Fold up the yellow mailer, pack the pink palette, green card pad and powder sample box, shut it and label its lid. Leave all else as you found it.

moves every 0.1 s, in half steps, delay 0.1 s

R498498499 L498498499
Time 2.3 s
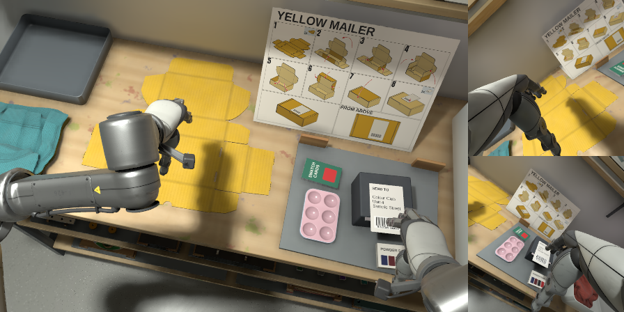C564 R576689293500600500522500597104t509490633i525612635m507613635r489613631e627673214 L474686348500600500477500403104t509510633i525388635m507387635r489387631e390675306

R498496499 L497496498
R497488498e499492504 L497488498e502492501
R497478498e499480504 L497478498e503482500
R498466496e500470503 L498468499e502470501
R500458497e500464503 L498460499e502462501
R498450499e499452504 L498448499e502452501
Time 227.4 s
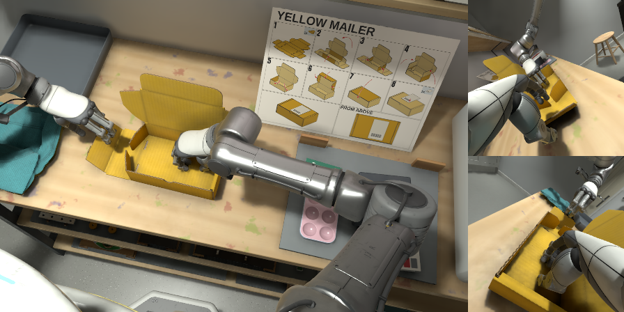C564 R479739359501600500403501524021t515531633i525570635m507567634r489544569e571669304 L418725374525597494406526523064t512490634i526409636m507409636r489456571e330675318

Rt500504499i500498500r500500497 L504518498
Rt498489503i501506502m500506502r500500504 L510542497500498500500
Ri501507502 L521550496
Rt498489503i501508503r500500504 L521530496
Rt498488503i501508503m500504502 L511510498
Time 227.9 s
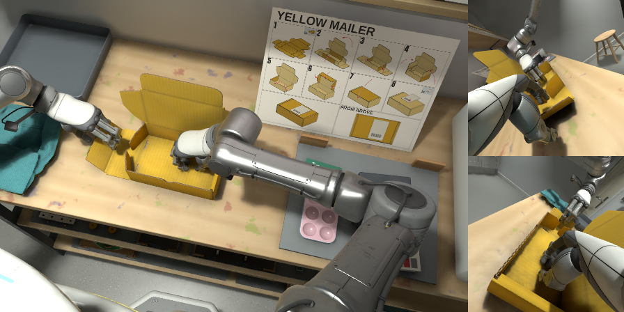C564 R479739359499600500403499524014t517538632i525567634m507569634r489543571e572669303 L421734373525596494406526522064t512490634i526409636m507409636r489456571e334679317

Rt497486503i501509503
Rt497486502i501510502m500503501
R500500500500500500500t497486502m500503501
Rt497485502i501511502
Rt498490502
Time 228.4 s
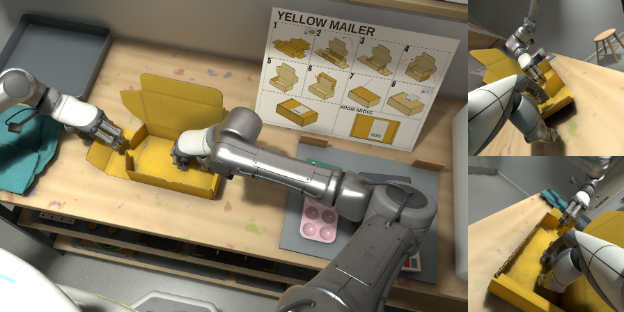C564 R479739360499600500403499524033t514526634i526576636m507573636r489543571e572669303 L422734373525597494406526522064t512490634i526409636m507409636r489456571e334680317

Ri500501500m500499500
Rt499496501i500499500
R505510494t500497500i500496499 L514502495
R509520492t500498500i500495499 L537512490
R510524490498500499500t500499500 L550514487
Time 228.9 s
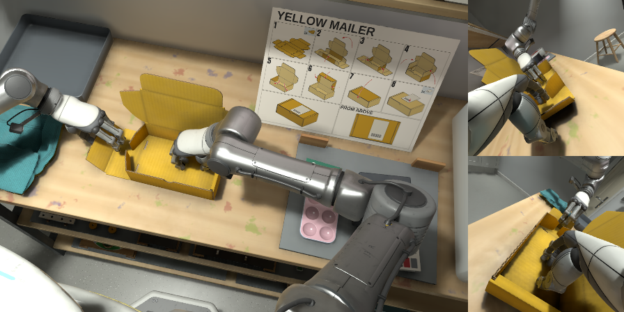C564 R479739360499600501403499524032t514525635i526575636m507572636r489543571e571669303 L423735373525597494406526522064t512490634i526409636m507409636r489456571e334680317

R510524490t500499501 L544506488
R507524490t500499501i499498500 L534500491
Rt500500501 L526500492
Ri499497500 L519500494
Ri499496499 Lt500499500m500499500
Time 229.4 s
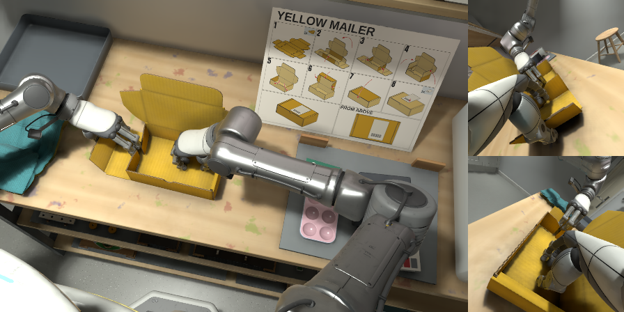C564 R479739359500600501403500523030t515527635i526574636m507572636r489543571e572669304 L432736371525597494406526522064t512490634i526409636m507409636r489456571e339683319

Rt500500501
Rt500501500
hold
Ri500501500 L504498498t500499500i500503500m500504500
L509500494500500503500i500506500m500507500
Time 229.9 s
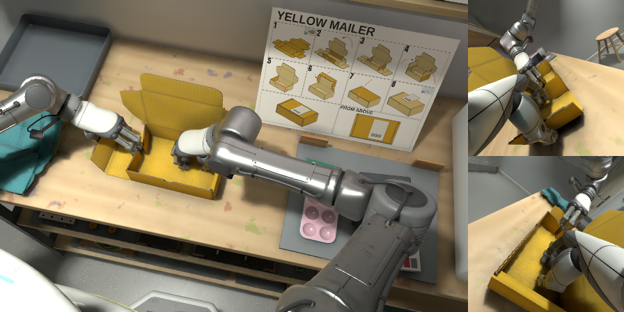C564 R479739359501600501403501523027t515529634i525570635m507573635r489543571e572669304 L433736370525597494406526522065t512491634i526410636m507409636r489456571e339684319

Rm500499500 L512496494503500510500i500509500m500510500
Rt500501501 L511490496505500516500t500499500i500505500m500505500
Rm500498500 L510486497505500524500i500501500m500501500
Ri501501501 L511486496506500529500t501481499i499507499m500506498r500500499
L512484497508500533500t503464494i498515496m500514495r500500497
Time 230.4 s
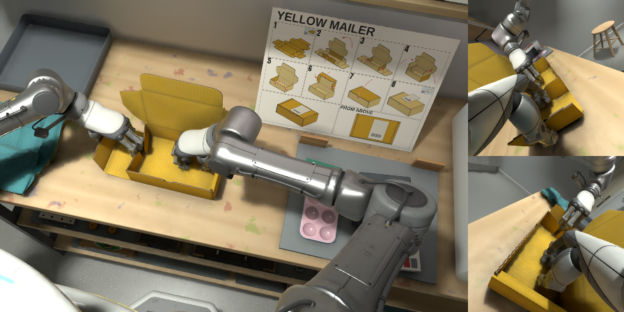C564 R480739359502600500403501524025t515530635i525571635m507571635r489543571e572668304 L434734370510600497403510523055t512491634i526419636m507420635r489456571e341681323

Rt500500499 L512484497509500534500t504453488i498520494m499519493
Rt500500499m500501500 L512486497506500525500t503461489i499513496m499512495r500500497
Rt500501500 L514492495503500512500t503465490i500510499m500510499r500500497
Ri500504501 Lt501478495i500501502m500501503r500500497
Rt501504500i500505501m500502500 Lt500488498i501495503m500496504
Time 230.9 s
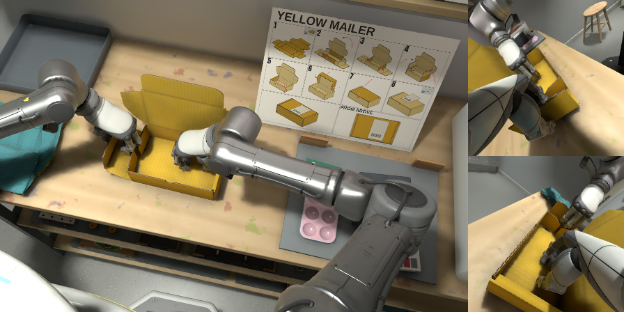C564 R480739359501600500403501524027t515527634i525568635m507571635r489543571e572668304 L434732370491600503403490523017t515474633i524441631m506440630r489456566e344678329

Rt501505500i501506501 Lt500494499i501491502m500492503r500499497
Lt499496500i501492502m500492503r500499497
Rt501505500i501506501 Lt500497500i501494502m500494502
Ri500506501 Lt500497500i500496501m500496501r500499498
Lt500497500m501497501r500500499
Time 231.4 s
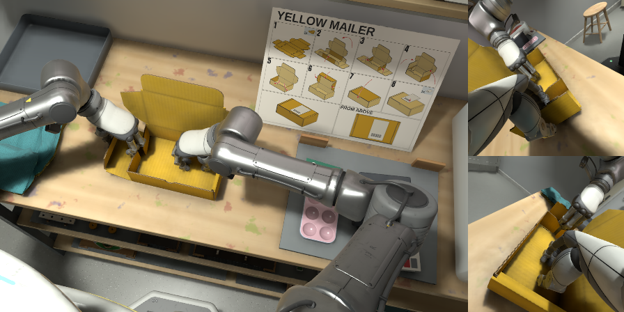C564 R480739359501600500403501524026t515529634i526571635m507572635r489543571e572668304 L435732370491600502403491523035t513481634i525430635m506430634r489454562e344678329

Rt501504500i500506501 L508492496502500504500i500497500r500500501
L513480492504498515500i501495501m500495501r500502504
L523468490504498521500t501496500i501492501m500492501r500503507
Ri501505502 L531462488504500518500t501497500i500493501m500492501r500502507
L538460489t501496500i500494500m500494500r500500505
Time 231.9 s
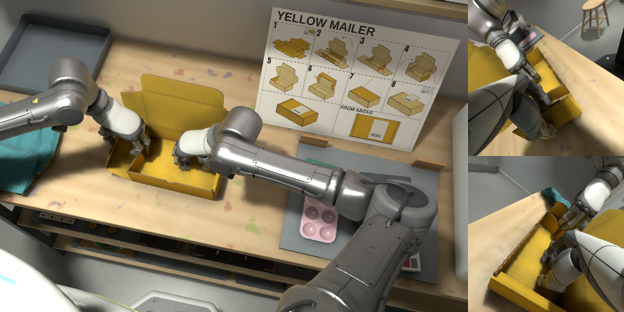C564 R480739359501600500403501524027t515529634i525572635m507572635r489543571e572668304 L438727368480598505405479522044t513482634i526422636m507422636r489457569e348676333

Rt501505500 L543460490499500494500
L544464491496500482500t501495500
Rt501505499 L543470490493500472500t501496499i501500500
L543478490491500466500t501496499i500501500m500501500
L542486491490500463500t500500499
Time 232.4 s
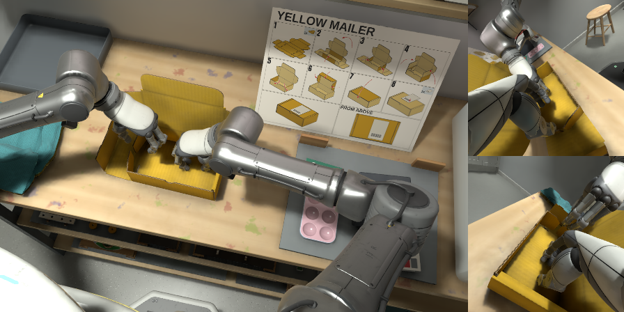C564 R480739359501600500403501524027t515529634i525571636m507572635r489543571e572668303 L451718365496600501403496522041t514477634i526419635m507419635r489456571e351678334

L530492493493500470500t500502500
hold
Ri502505501 L503500500
hold
Rt501506499i502506501
hold
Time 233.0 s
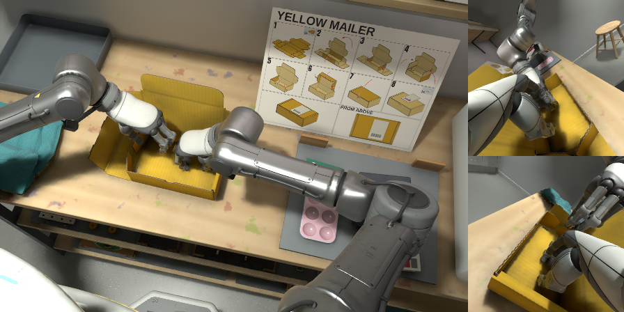C564 R480739359500600500403500524027t515529634i526572635m507572635r489543571e572669303 L455717364510599498403510522042t514478634i526420635m507420635r489456571e351681331

hold
L497502500
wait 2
Ri501505501
hold
L494498501t500501500i500499500m500499500
L461490508498500496500
L427484518499500492500m500499500
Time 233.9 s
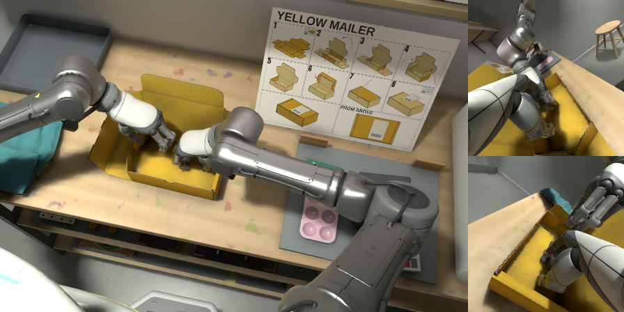C564 R480739359501600500403501524027t515529634i526572635m507572635r489543571e572669303 L455717364510600498403510522043t514479634i526420635m507420635r489456571e351681331

L399488524498500486500
Rt501506500 L394498525494500481500
L399508524493500482500
Ri501504502 L416518522495500486500
L444532515
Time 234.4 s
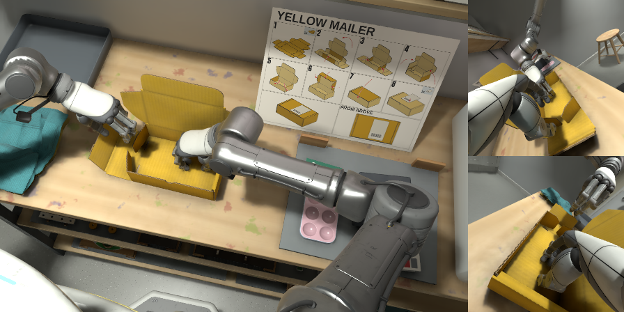C564 R480739359501600500403501524027t515529635i526572635m507572635r489543571e572668303 L430716370523597495405524522044t514479634i526419635m507419635r489456571e332675320

L472544507
Ri501505501 L497548500
L512546497
Rt501507498 L518544496500500500500
L516544495
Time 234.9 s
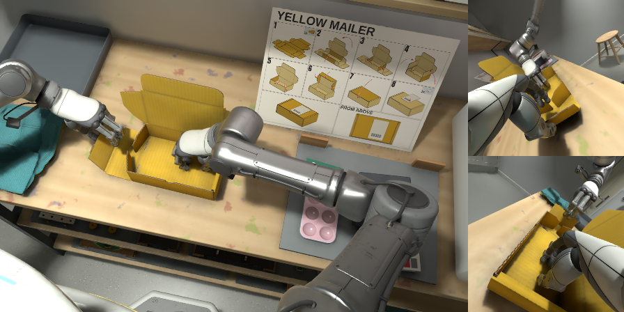C564 R480739359501600500403501524027t515529635i526571636m507572635r489543571e572668303 L426726371525597494406526522044t514479634i526419635m507419635r489456571e333678318

L515544496
Ri501505501 L514540495
Rt501508499 L507524498
hold
L500500500
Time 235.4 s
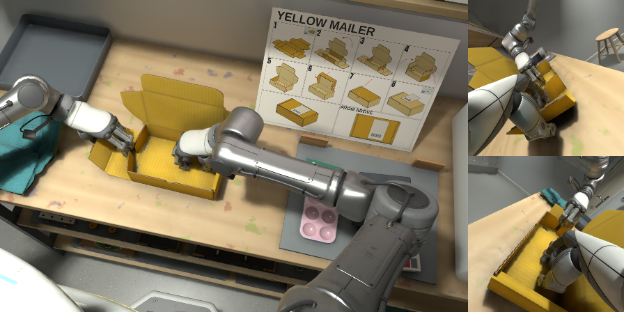C564 R480739359500600500403500524027t515529634i526572635m507572635r489543571e572668303 L429736370525597494406526522044t514479634i526419635m507419635r489456571e337684317

hold
Rt501508499 Lt500502500i500498500m500498500
L506502499t499506500i500495500m500494500
L511502498t499507500i500494500m500493500
Rt502508498 L515502496
L516500495m500498500
